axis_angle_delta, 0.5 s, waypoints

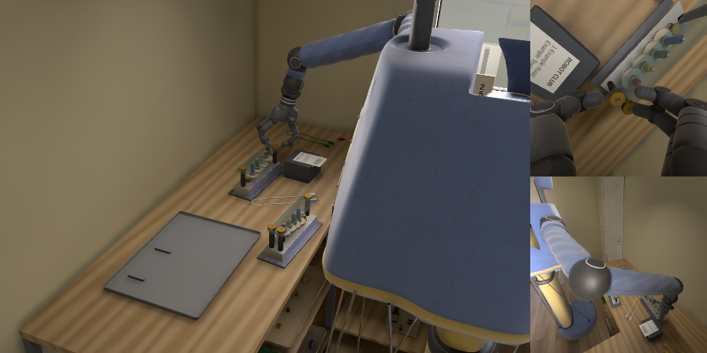R 636 -804 121, 21 13 -97, 80 55 25, 43, tips 0 -33 158, 15 32 160, -15 32 160. Base. Camera -69 1045 1127, 32 -80 -50, -93 -38 1

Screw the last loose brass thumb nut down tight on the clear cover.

position: 0.2 -0.6 0.3; rotation: -0.25 -0.02 0.97 9.8; gripper: 2.9; thumb: 0.0 0.6 0.0; index: 0.0 -0.7 0.0; middle: 0.0 -0.7 0.0
base: 0.0 0.0 0.0
